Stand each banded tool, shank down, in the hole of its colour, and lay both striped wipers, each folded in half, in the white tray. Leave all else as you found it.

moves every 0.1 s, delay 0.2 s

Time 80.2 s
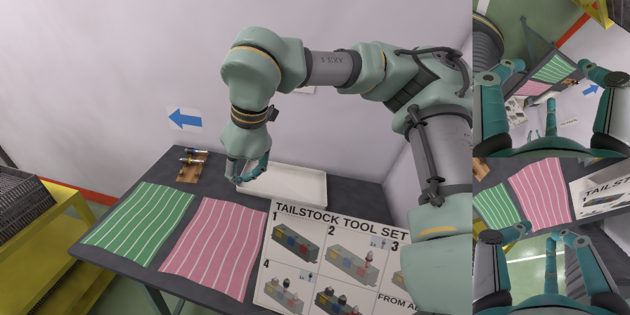C537 R504576334494599516538517409024t500457646i507504647m492504647e578526332 L330594294524586545416496554093t500555647i547473647m453473647e359552210

L478505493500489498500
L490502496500494499500
L498500498
hold
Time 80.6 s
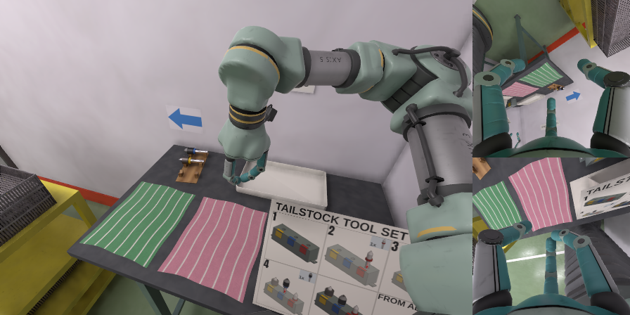C537 R503576333494599516539517409024t500457646i507504647m492504647e577526332 L318597291520585549407500538093t500555647i547473647m453473647e359553213

R502499499
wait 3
R503500500 L503496499
R504500500 L504496499
L504496499
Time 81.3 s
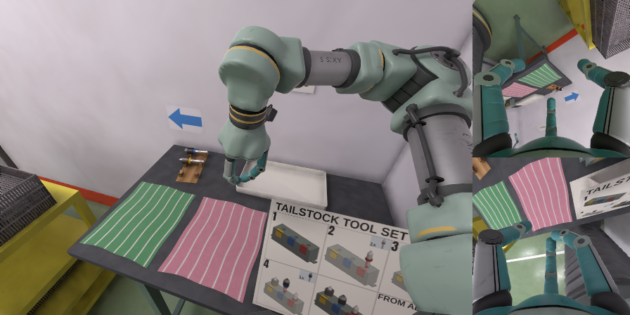C537 R503576333494599516539517409024t500457646i507504647m492504647e577526333 L318598291520585549407500537093t500555647i547473647m453473647e358553214

hold
hold
hold
hold
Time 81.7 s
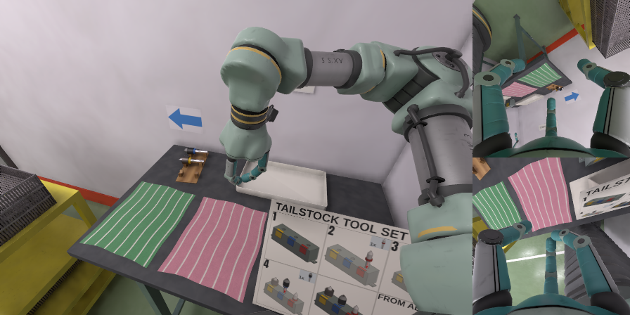C537 R504576334494599516539517409024t500457646i507504647m492504647e577527332 L318597291520585549407500537093t500555647i547473647m453473647e358553213

B500502496
B500506489
B501510480
B502515473
B502519465
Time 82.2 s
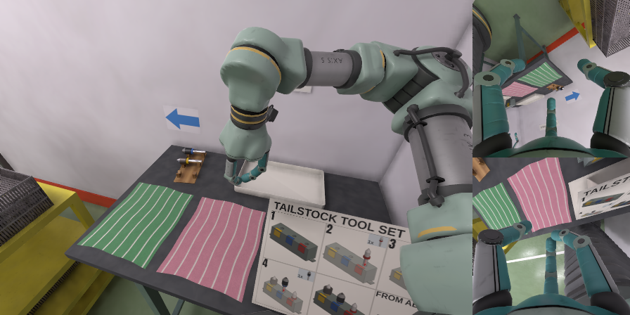C537 R504576333494599516539517409024t500457646i507504647m492504647e576527333 L318597290520585549407500537093t500555647i547473647m453473647e358553212

B502523457
B503527450
B504530443
B505533437
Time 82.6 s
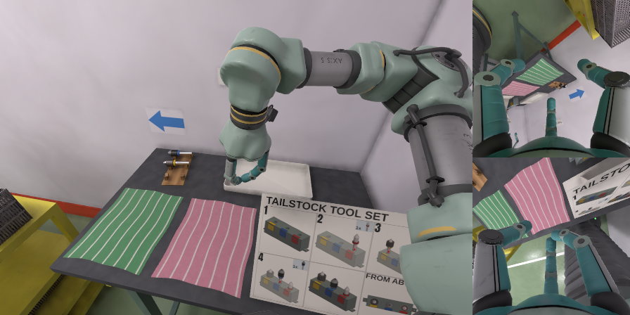C537 R504576334494599516539517409024t500457646i507504647m492504647e576527334 L318597291520585549407500537093t500555647i547473647m453473647e360553211

B505536431
B505539427
B506541422
B506543419
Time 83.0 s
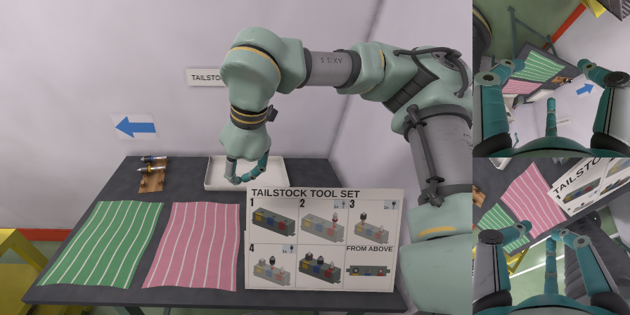C537 R504576334494599516539517409024t500457646i507504647m492504647e576527335 L318597291520585549407500537093t500555647i547473647m453473647e360553210

B506545416
B507546414
B508547412
B507547412
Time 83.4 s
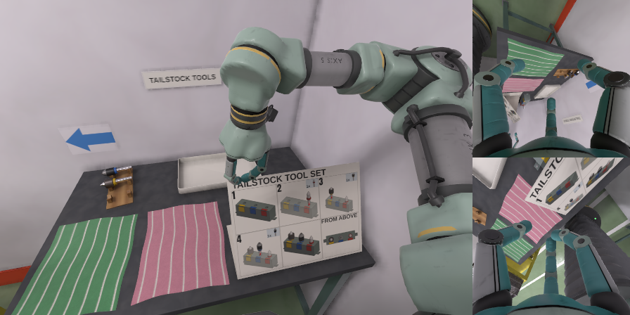C537 R504576334494599516539517409024t500457646i507504647m492504647e576527336 L318597291520585549407500537093t500555647i547473647m453473647e361553210

B507546412
B507546413
B507545415
B506543418
